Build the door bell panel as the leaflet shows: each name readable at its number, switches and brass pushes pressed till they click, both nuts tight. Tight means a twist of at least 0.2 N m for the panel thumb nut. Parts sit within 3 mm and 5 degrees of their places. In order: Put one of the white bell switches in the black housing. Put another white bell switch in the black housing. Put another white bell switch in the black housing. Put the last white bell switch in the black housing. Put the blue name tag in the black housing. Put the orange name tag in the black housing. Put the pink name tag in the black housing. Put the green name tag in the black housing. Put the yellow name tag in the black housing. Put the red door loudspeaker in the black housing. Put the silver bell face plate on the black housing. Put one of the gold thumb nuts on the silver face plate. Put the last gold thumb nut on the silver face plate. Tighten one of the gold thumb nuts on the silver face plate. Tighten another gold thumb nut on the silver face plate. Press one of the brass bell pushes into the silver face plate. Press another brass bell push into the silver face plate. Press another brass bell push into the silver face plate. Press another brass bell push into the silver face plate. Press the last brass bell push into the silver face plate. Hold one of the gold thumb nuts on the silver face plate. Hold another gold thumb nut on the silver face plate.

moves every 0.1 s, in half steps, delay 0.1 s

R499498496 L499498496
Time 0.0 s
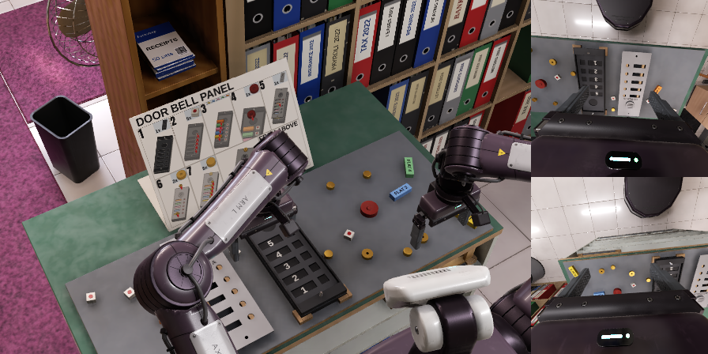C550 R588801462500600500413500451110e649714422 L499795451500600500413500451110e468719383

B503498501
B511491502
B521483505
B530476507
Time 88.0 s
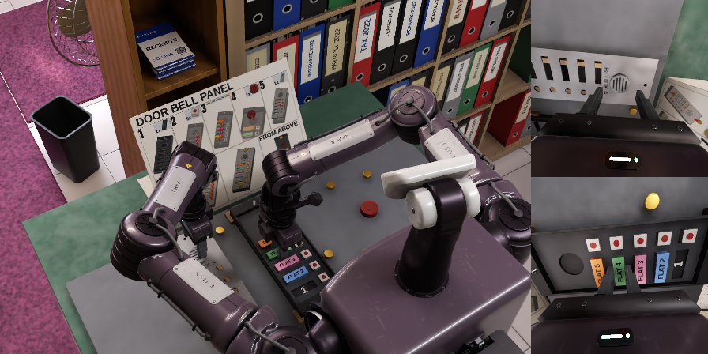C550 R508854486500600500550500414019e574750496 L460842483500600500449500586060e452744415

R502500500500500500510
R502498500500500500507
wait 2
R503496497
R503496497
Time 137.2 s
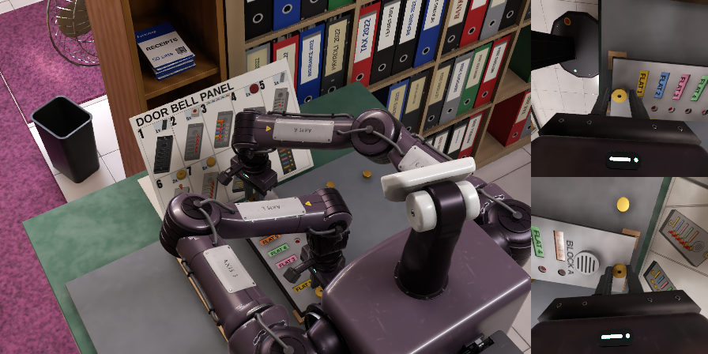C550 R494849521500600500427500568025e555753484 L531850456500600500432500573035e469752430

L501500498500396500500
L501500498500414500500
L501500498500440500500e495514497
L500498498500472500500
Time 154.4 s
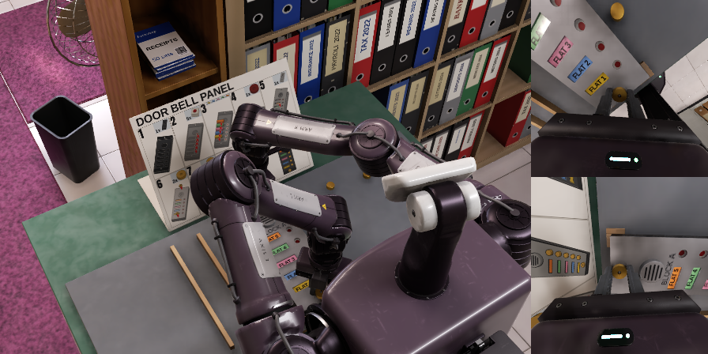C550 R493850521500600500542500409026e555760483 L531850456500600500586500449026e485726432

R503498497500614500500e492504492 L500500498502612500500e498504499
R503498497500612500500e492504492 L500500498502612500500e500502500
R503498497500612500500e492504492 L500500498500614502500e496506501
R503498497500614500500e492504492 L500500498500614502500e504502501
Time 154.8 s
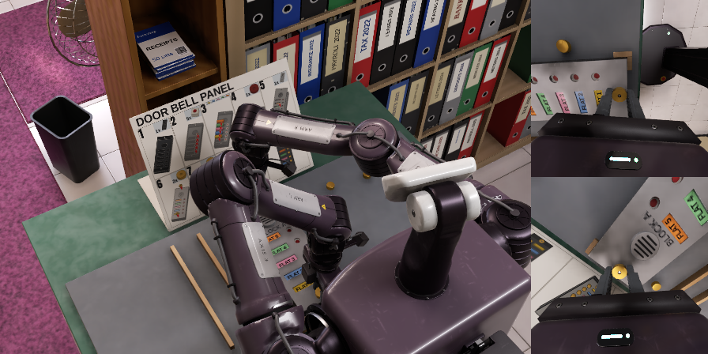C550 R493850521500600500457500410026e555760483 L531850456500600500517500401026e485727432

R503498497500614500500e492504492 L500500498500612500500e504498501
R503498497500604500500 L500500498500604500500e498502500
R503498497500586500500 L500500498500586500500e496506501
R503498497500560500510 L500500498500558500510
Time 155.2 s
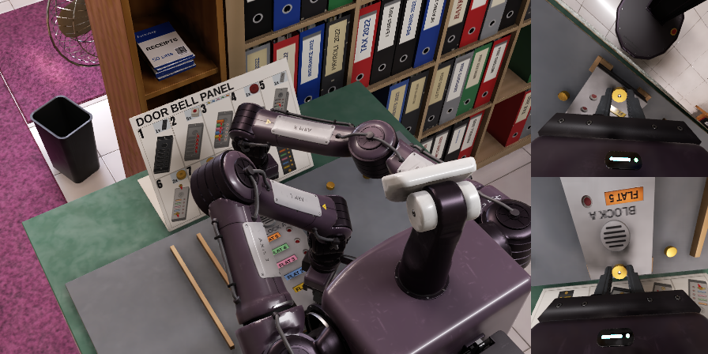C550 R493850521500600500406500466026e554762482 L531850456500600500443500418026e485727432

R503498497500528500509 L500500498500528500500
hold
hold
hold
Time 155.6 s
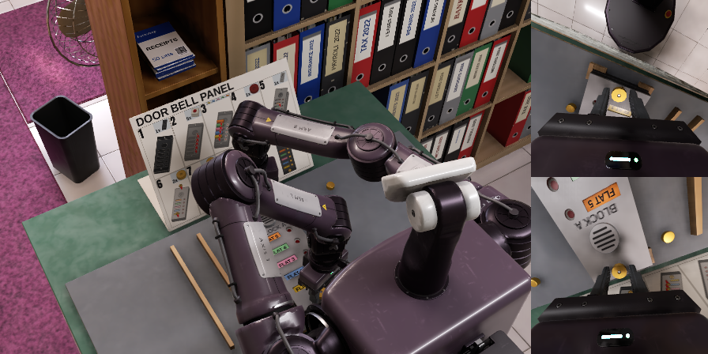C550 R493850521500600500402500478035e554762482 L531850456500600500433500426036e486726432

R504498493
R504498493500486500500 L503498497502486500500
R505498495500458500500 L501498498502460500500
R505498495500430500500 L500500498500430500500
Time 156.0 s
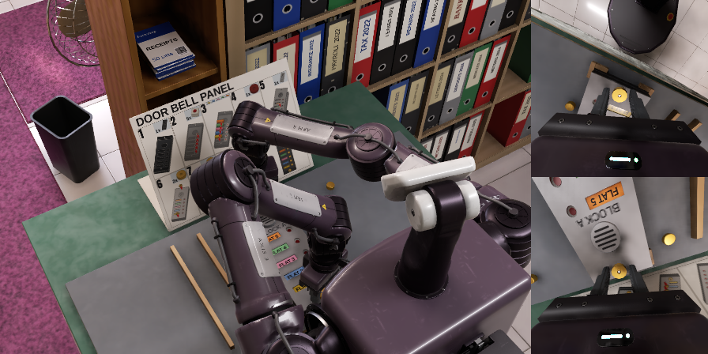C550 R493850521500600500407500463035e553762482 L531850456500600500445501417036e484727432

R505498495500406500500e505480505 L500500498500406500500
R505498495500394500500 L500498498500392500500
R507498494500390500500 L501498498500388500500
R503496495500388502500 L501498498500388500500
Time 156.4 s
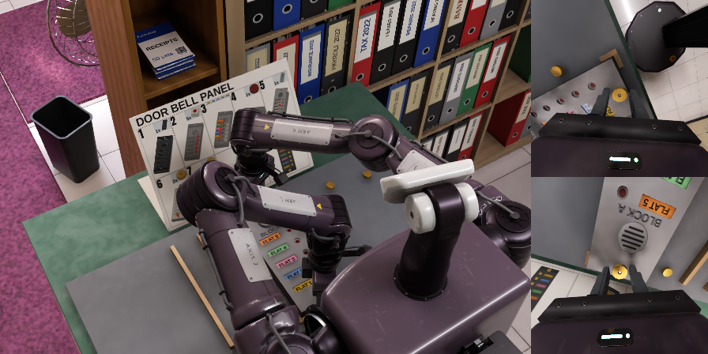C550 R493850521500600500460500408035e555757484 L531850456500600500520500402036e478735432

R503498495500388500500 L501500498500388500500
R503498497500388500500e490498492 L501500498500388500500e482532501
R503498495500388500500e490508494 L501500498500388500500
R505500497502388500500e495510495 L502500500500388500500
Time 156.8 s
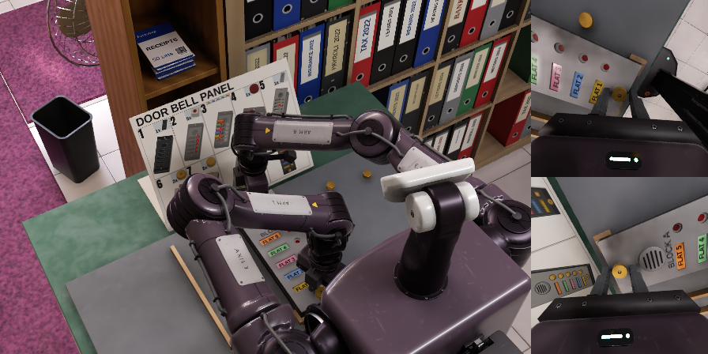C550 R493850521500600500553500415035e555754484 L531850456500600500592500462036e473742432

R503498497500386500500e492508494 L500500498500386500500
R503498497500388500500e492508494 L501498498500386500500
R501498496500388500500e492506494 L501498498500388500500
R503498495500388500500e492506494 L501498498500388500500
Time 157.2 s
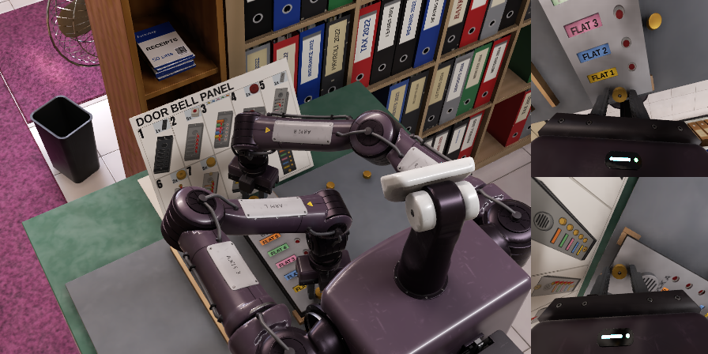C550 R493850521500600500599500486035e555754484 L531851456500600500589500546036e470750431

R503498495500388500500e492508494 L501500498500388500500e492522500
R504498499500388500500e492506494 L502500500500388500500e499502502
R505500497500386500500e493506496 L501500498500388500500
R503496497500386502500e496508499 L500498498500388500500e500500498
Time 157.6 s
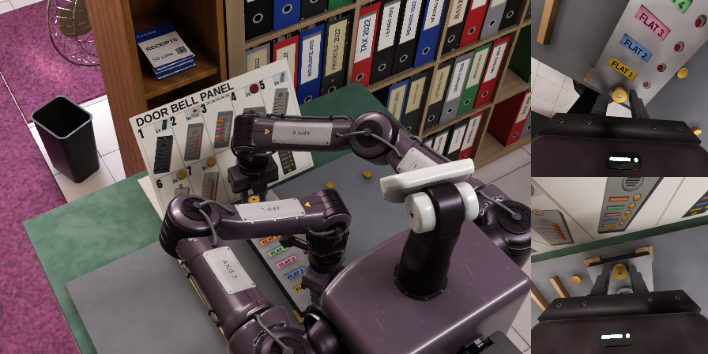C550 R493850521500600500581500558035e555754484 L531850456500600500533500594036e469753430

R503498497500388500500e492508494 L500500498500386500500e499502502
R505500495500388500500e495506495 L501500498500386500500e502498500
R503498495500386500500e493506496 L501498498500388500500e499502502
R503496497500388500500e492508494 L501498498500388500500e502496501
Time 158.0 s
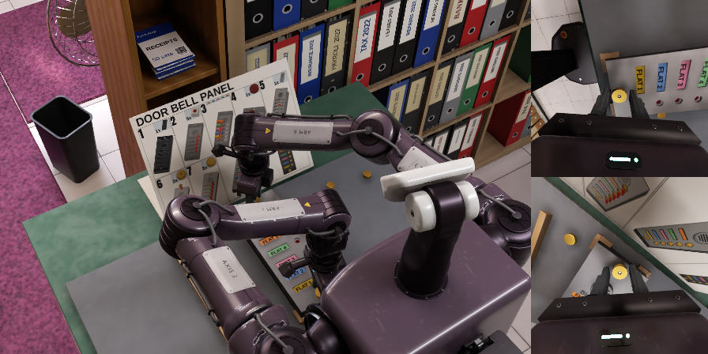C550 R493850521500600500508500600035e555754484 L531850456500600501449499586036e469753430

R503498497500388500500e492508494 L501500498500386500500e500502500
R503498497500396500500e492506494 L501498498500396500500
R503498497500414500500e492508494 L500498498500414498500e495510497
R503498495500442500500e493508496 L500498498500442498500e500490500
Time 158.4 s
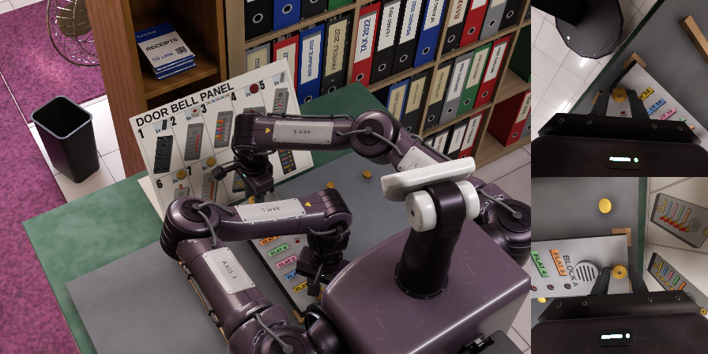C550 R493850521500600500436500577035e555754484 L531850456500600500403500526036e468754430

R503498495500472500500 L500498498500474500500
L503500497500494500500
hold
hold
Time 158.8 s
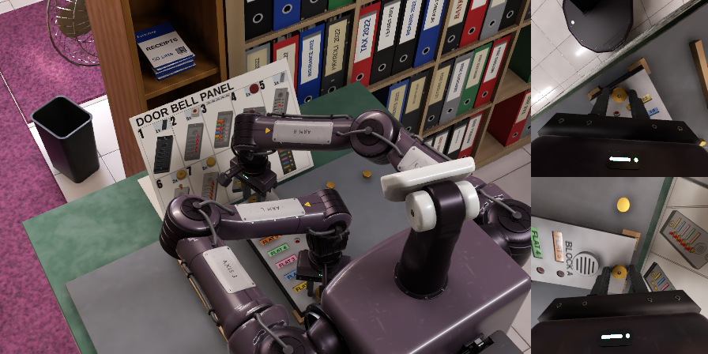C550 R493850521500600500427500568035e555754484 L531851456500600500401500514036e469753430

hold
R503500497500500500465 L500498498500500500465
hold
hold
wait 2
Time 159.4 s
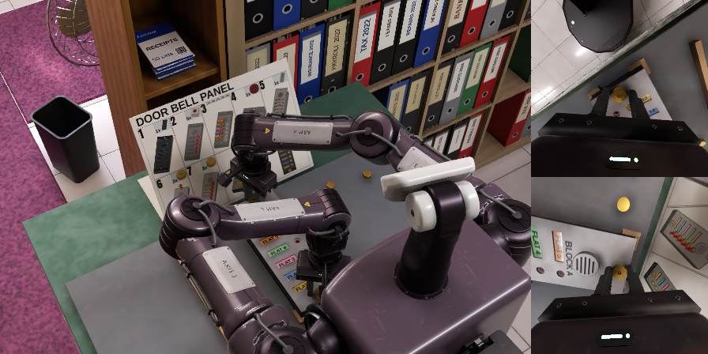C550 R493850521500600500427500568026e555754484 L531850456500600500401500514027e469753430

hold
R503498497500504500500 L500500500500502500500
R503498497500526500500 L500500500500526500500
R503498497500556500500 L500500500500554502500
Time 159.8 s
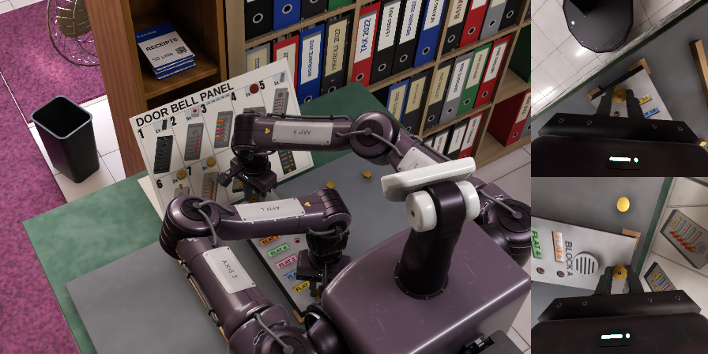C550 R493850521500600500430500571026e555755484 L531850456500600500402500517024e469753430

R503498497500584500500 L500500500500582502500e507474504
R503498497500602500500 L500500500500602502500
R503498497500610500500 L502500500500608502500e516466506
R503498497500612500500 L501500498502610500500
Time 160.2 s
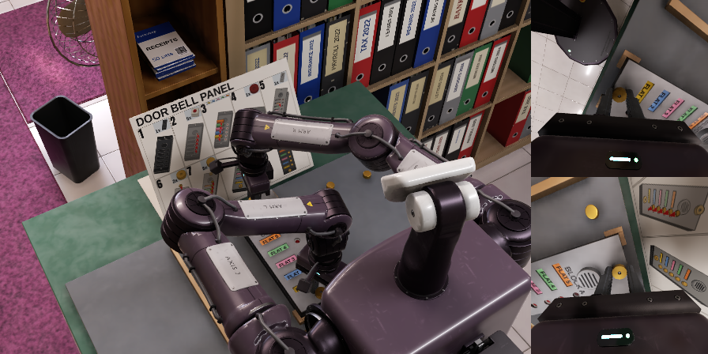C550 R493850521500600500489500599026e554759483 L531850456500600500433500574024e471746431

R503498497500612500500e494508491 L501500498502612500500
R503498497502612500500 L501500498500610502500e520464505
R503498497502612500500e494502493 L501500498500610502500
R503498497502612501500 L501500498502612500500
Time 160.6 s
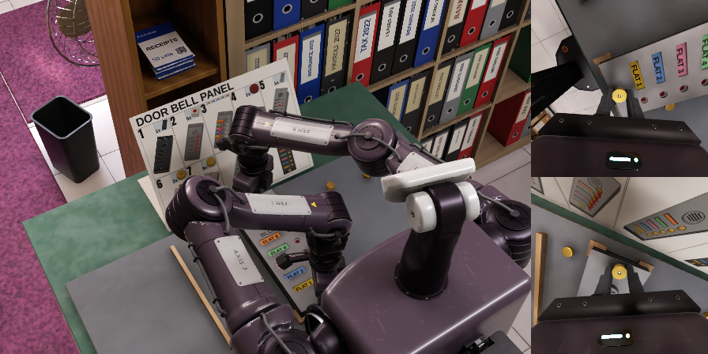C550 R493850521501600500569500572026e554760483 L531850456500600500512500599024e475739432

R503498497502612501500e497506495 L501500498502612500500e525466500
R503498497500614500500e491502490 L501500498502610501500
R503498497500614500500 L501500498502610500500
R503498497500612500500e492506492 L501500498500610500500
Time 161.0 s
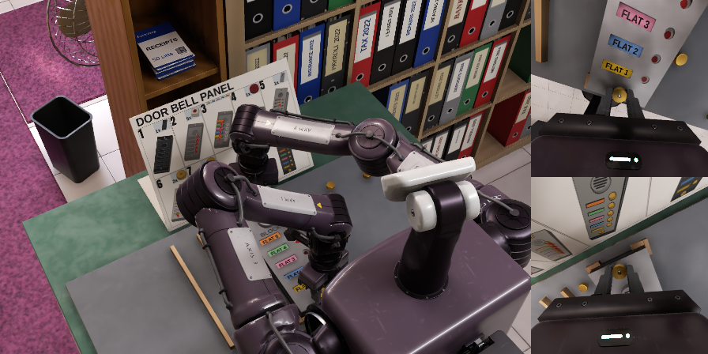C550 R493850521500600500600500494026e554761483 L531850456500600500583500556024e481731432

R503498495502612500500 L501500498500612500500
R503498497502612500500e494504493 L501500498500612500500e515484500
R503498497500612500500e492500494 L500500498500610500500e500500502
R503498495500612500500 L500500498500608500500e498502500
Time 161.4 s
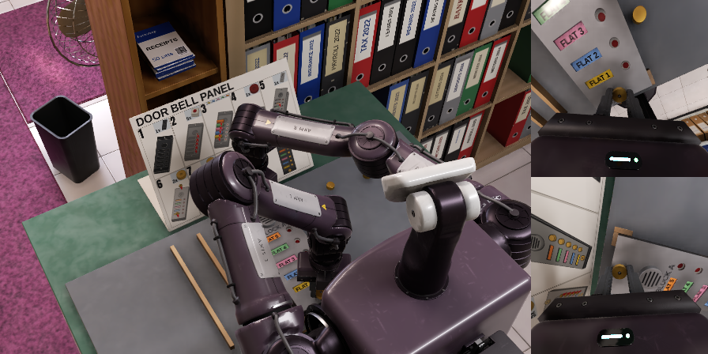C550 R493850521500600500551500414026e554760483 L531851456500600500593500464024e485727432

R503498495500614500500e492506494 L500500498500594500500e494506501
R503498497500614500500e495496495 L500500498500576500500
R503498497500612500500 L500500498500568500500e498502500
R503498497500612502500e494508493 L500500498500570500500e496506499
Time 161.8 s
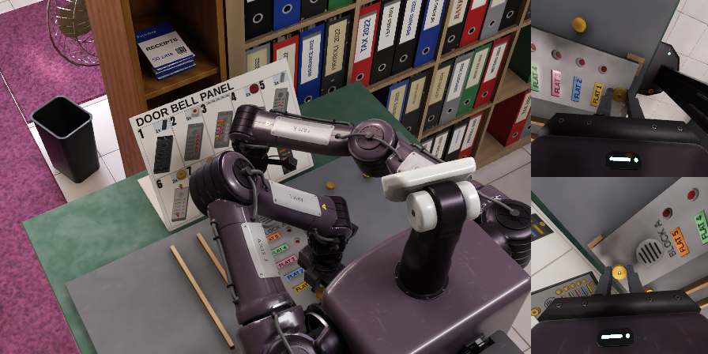C550 R493850521500600500478500403026e554761483 L531851456500600500559500419024e485727432

R503498497500614500500e497502495 L500500498500570500500
R503498497500610500500 L500500498500570500500e498504500
R503498497502594500500 L500500498500572500500
R503498497502576500500 L500500498500572500500e498498500
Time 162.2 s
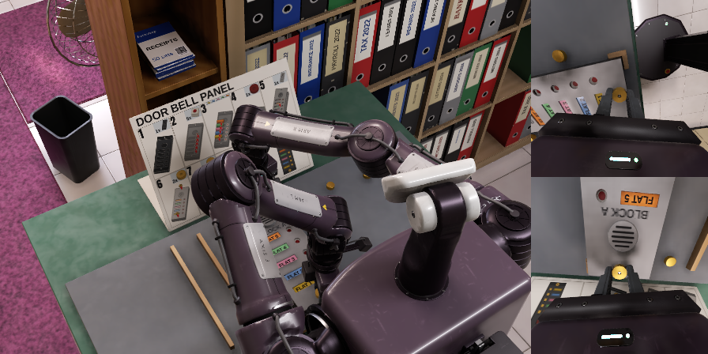C550 R493850521500600500412500452026e554762482 L531851456500600500510500400024e485727432

R503498497500544502500 L500500498500572500500e496506501
L500500498500574500500
L501500498500574500500e498502500
L501500498500570500500
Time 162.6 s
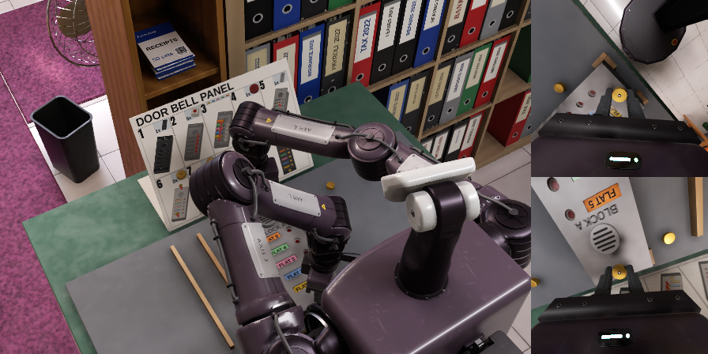C550 R493850521500600500403500477025e554762482 L531851456500600500458500409027e485727432

R503498497500500500500 L501500498500546500500
hold
L501498498500506500500
hold
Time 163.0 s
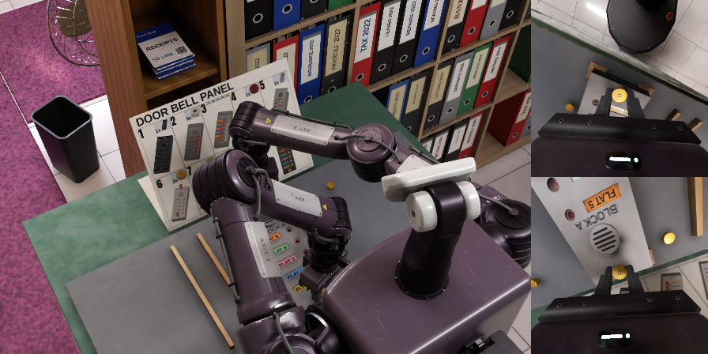C550 R493850521500600500403500478025e553762482 L531851456500600500435500424026e486726432

hold
hold
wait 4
R503498495500500500500
hold
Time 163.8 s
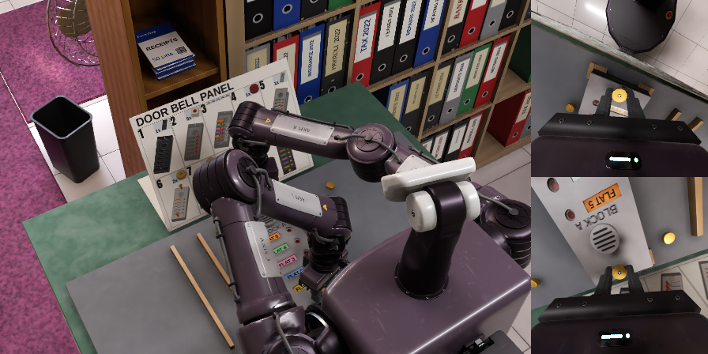C550 R493850521500600499402500478025e553762481 L531851456500600500435500424026e486726432

hold
hold
R503498495500498500510
hold
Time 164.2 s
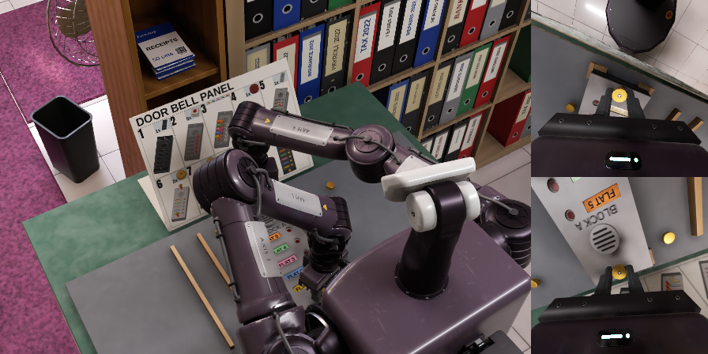C550 R493850521501600499402500478025e552763481 L531851456500600500434500424026e486726432

R503498495502500501500
hold
R507498494
L501498498
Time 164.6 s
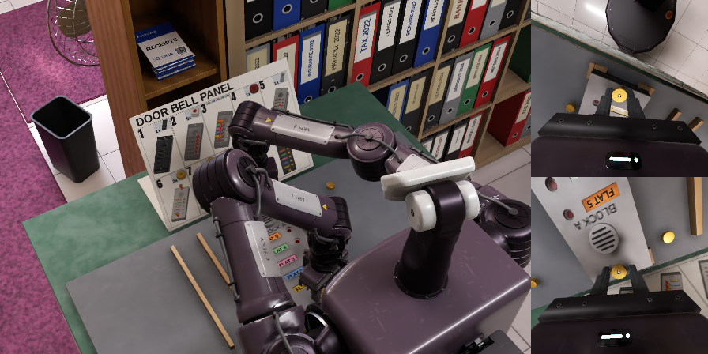C550 R493850521500600500402500478035e554762482 L531851456500600500434500425026e486726432

L501498498500498500510
L501494498
R505498495500490500500 L501492498
R503498495500464500500
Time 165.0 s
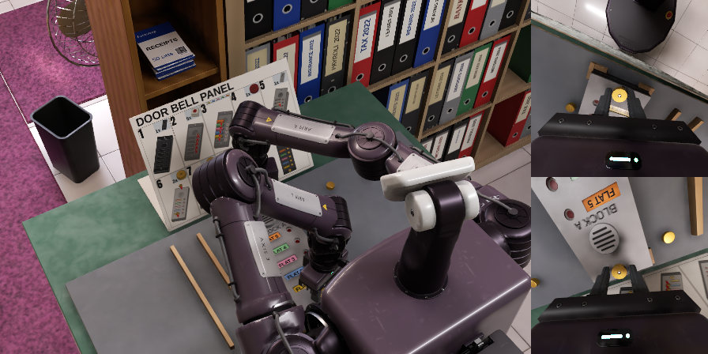C550 R493850521500600500403500475035e554762482 L531850456500600500435500424036e486725432

R503498495502436500500e495486497
R505496495502410500500
R507498496500394500500
R505498495498390500500
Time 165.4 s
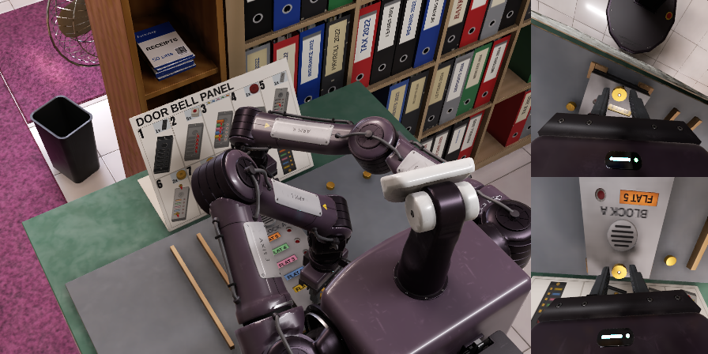C550 R493850521500600501438500422035e555758484 L531850456500600500435500424036e486725432

R503498495500388500500 L500498498
R503498495500388500500 L500492498
R503498495500388500500e492496494 L498486499
R503498497500388500500e492506492 L488482501502492500500
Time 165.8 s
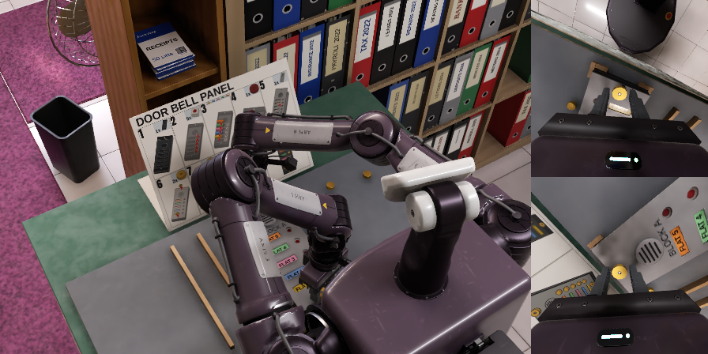C550 R493850521500600500519500402035e555754484 L531848456500600500435500424036e486724431

R503498497500388500500e492508494 L474482504502482500497
R503500495500386500500e494506493 L455488511500468500500
R503498495502388500500e497506495 L436492518498454500500
R501498498502388500500e492506494 L417496523500440500500
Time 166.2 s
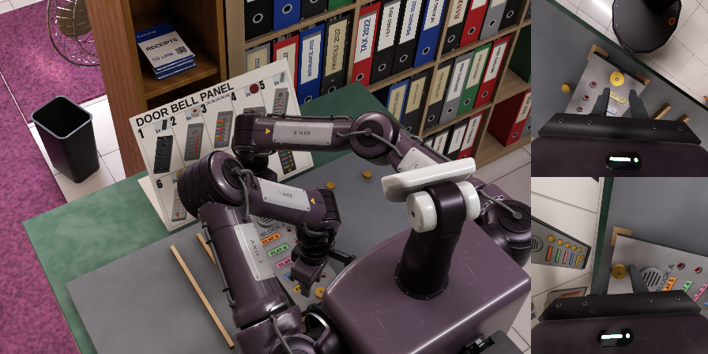C550 R494850521500600500587500452035e555754484 L521845460500600500455500411033e478723427

R503500497500388500500e495508495 L403498526500430500500
R501498496500388500500e495506495 L394498531500424500500e425532465
R503496495500388500500e495506495 L392498531500422500500e423546464
R503498497500388500500e495506495 L390500530500422500500e434550465
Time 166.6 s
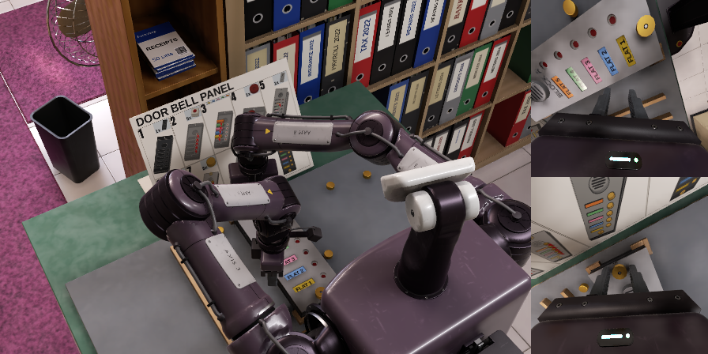C550 R493850521500600501594500535035e555754484 L498845467501600500511500401033e462729419

R506498499500388500500e494508493 L390500530500422502500e451540469
R505498497500386500500e493510496 L392498531500422502500
R505498497500386500500e491508496 L393498533500420502500
R505498497500388500500e492508494 L392498531500420500500
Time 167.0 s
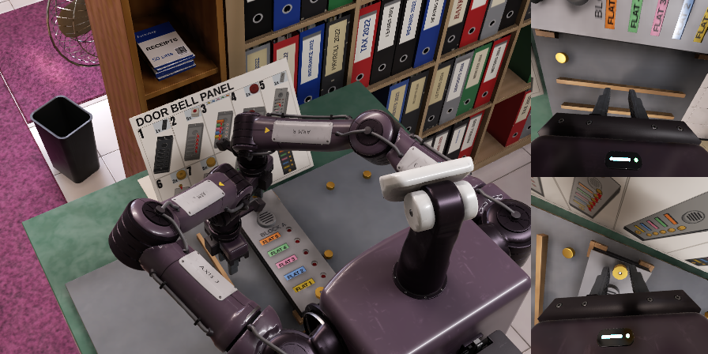C550 R493850521500600501533499594035e555754484 L473846474500600500567500426033e453736413

R505498497500388500500e494506493 L392498531500422500500
R506498499500388500500e494508493 L398498530500426502500
R506498499500394500500 L408498529500432502500
R505500497500412500500e490506494 L421498524500442502500
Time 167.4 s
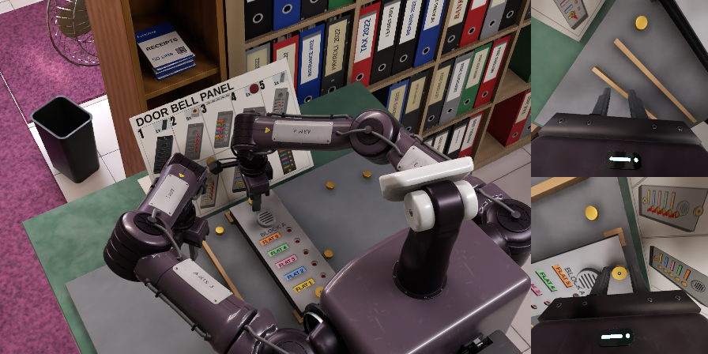C550 R493850521500600501451499587035e556753484 L450846481501600500597499474033e451742413

R505498497500434500500 L438498518500454502500
R507498496500466500500 L462496512500470502500
L479496507502484501500
L494498501500492500500
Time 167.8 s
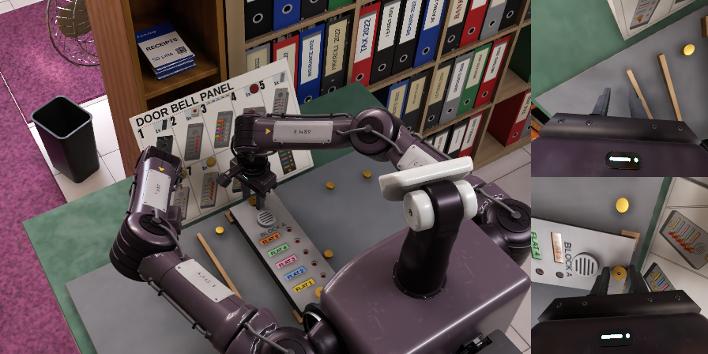C550 R493850521500600501427499568035e556752484 L439845484500600500600500501033e452745415

L501498498500498500500
hold
hold
hold
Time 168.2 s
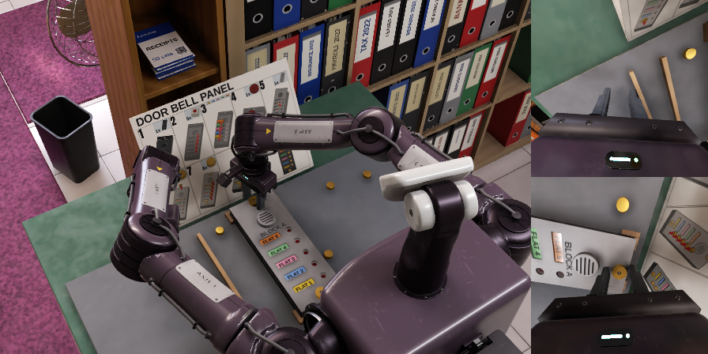C550 R493850521500600501427499569035e556753484 L439845484500600500600500501033e452746415

hold
hold
R506498499 L504498499
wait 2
R505500497500500500465
hold
